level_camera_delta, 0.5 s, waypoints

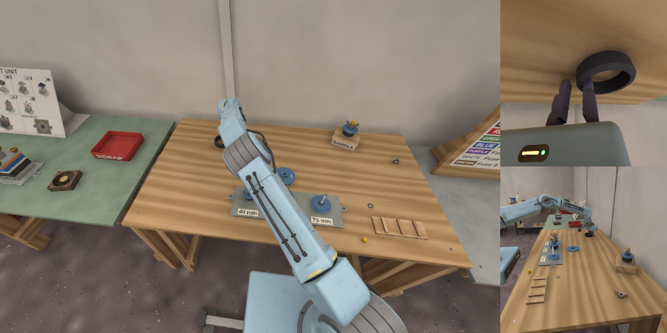R -101 632 719, -14 95 27, -91 -2 -41, 19. Base. Camera 653, 0 76 66, 100 0 0

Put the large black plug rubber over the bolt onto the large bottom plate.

R500500500500500500481 B500500500
